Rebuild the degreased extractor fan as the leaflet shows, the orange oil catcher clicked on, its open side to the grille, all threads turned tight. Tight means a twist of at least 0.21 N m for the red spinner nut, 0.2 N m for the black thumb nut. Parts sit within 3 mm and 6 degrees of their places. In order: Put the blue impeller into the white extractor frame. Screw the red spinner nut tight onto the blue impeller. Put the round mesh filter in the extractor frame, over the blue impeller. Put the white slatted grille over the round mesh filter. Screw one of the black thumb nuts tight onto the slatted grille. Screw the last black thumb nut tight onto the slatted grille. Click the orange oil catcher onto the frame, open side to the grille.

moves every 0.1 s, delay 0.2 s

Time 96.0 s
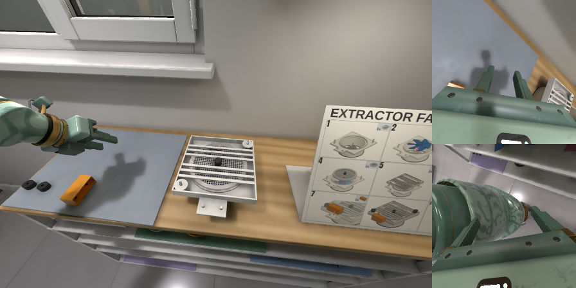C544 R553672229451583527580531551110e594579162 L416584337522580555592464517042e362540251 E507544

L448507483494489505500
L453509481489490505500e501508487
L459510480485490504500
L464510480483491502500
L469510480482493501500
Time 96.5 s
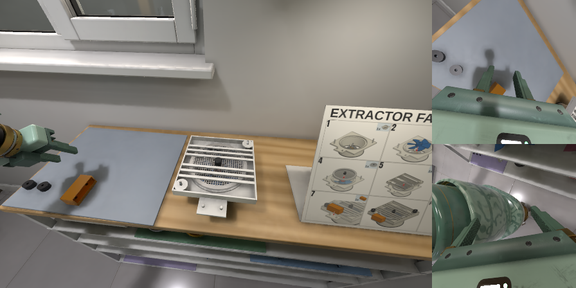C544 R553672229451583527580531551110e594579162 L386589328503589546588475541042e361548235 E507544

L474512482482494501500
L478513484482494501500
L482514485482495500500
L486515487484496500500
L491513491487497500500
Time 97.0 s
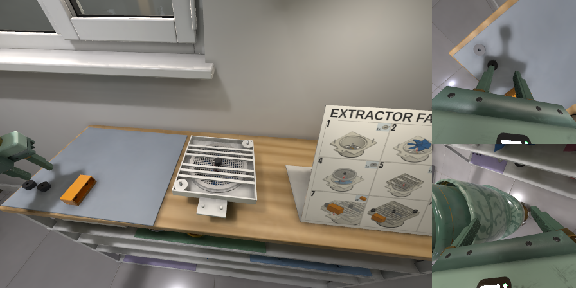C544 R553672229451583527580531551110e594579162 L372595318500599515582492556042e360544239 E507544

L495509495491497500500
L498505498495498500500
hold
hold
hold
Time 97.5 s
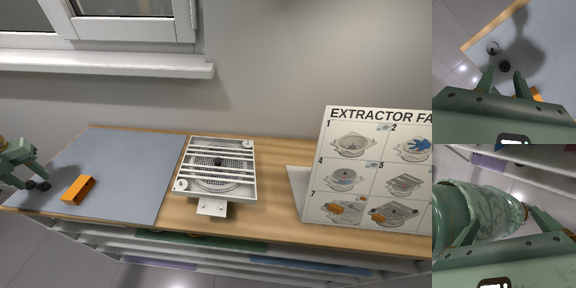C544 R553672229451583527580531551110e594579162 L369600315500600500580500560042e361542244 E507544

L500509501
L500518503501501500500
L500520502
L500517500500500500500
L500510499
L500503500
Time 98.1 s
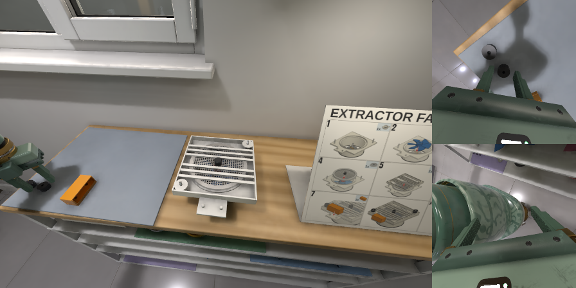C544 R553672229451583527580531551110e594579162 L369607316500600500580500560042e361542245 E507544

hold
L500499500500500500460
L500499500500500500460
L501500500500500500463
hold
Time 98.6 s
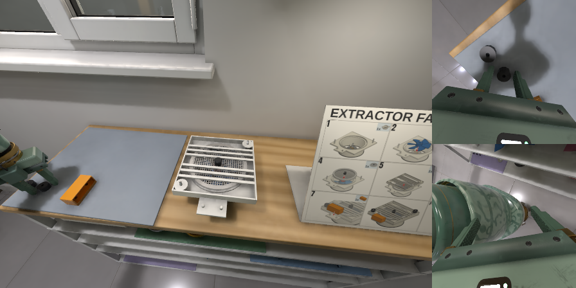C544 R553672229451583527580531551110e594579162 L369609316500600500580500560026e361542245 E507544

hold
hold
L500490500502500500500
L501480501505501501500
L506473504511502501500e500508482
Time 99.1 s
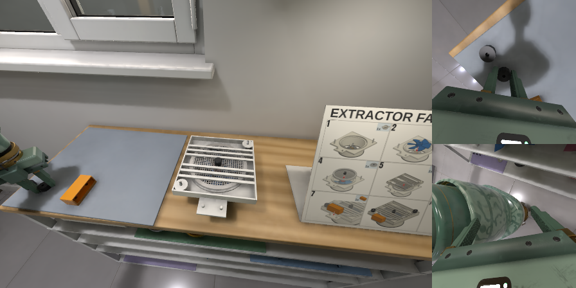C544 R553672229451583526580531551110e594579161 L370607316500600501580500560026e361542244 E507544

L511472508515503501500e499510479
L518473511517504501500e500509483
L524476513517504501500e500508486
L530478515518504499500e501509490
L535481515518505497500
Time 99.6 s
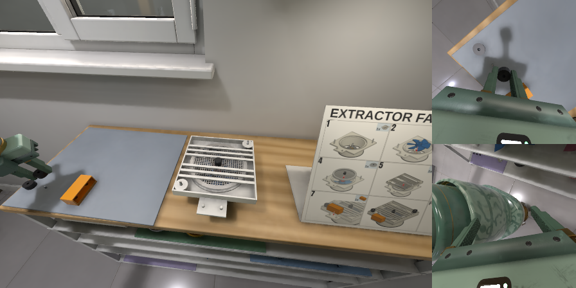C544 R553672229451583527580531551110e594579162 L377593321498596528584486553026e361546236 E507544

L540484515518506496500
L544486514516506495500
L550487512512507494500
L554489509507508493500e500495518
L555492505502508493500e500489525
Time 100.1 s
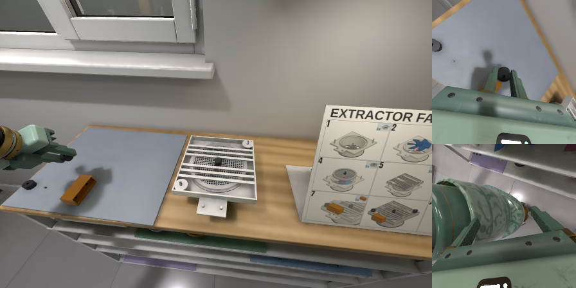C544 R553672229451583527580531551110e594579162 L400584328510583555587466537026e361548235 E507544

L555494502499508494500e501483530
L557495498498508494500
L556496494497508494500
L554497489494508496500
L552498486491508498500e513471542
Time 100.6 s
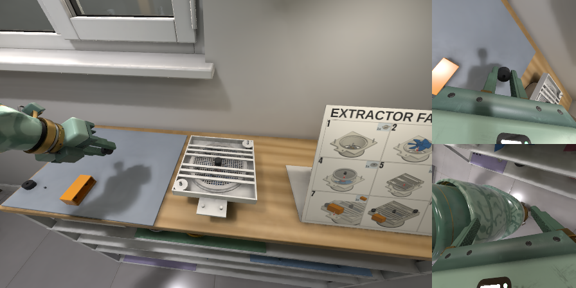C544 R553672229451583527580531551110e594579161 L431581328527581552586456524026e362539252 E507544

L545499485488506502500e519467543
L536500485485505506500e524465544
L533501483484505509500e530465544
L533500481485505510500
L535500479486505510500
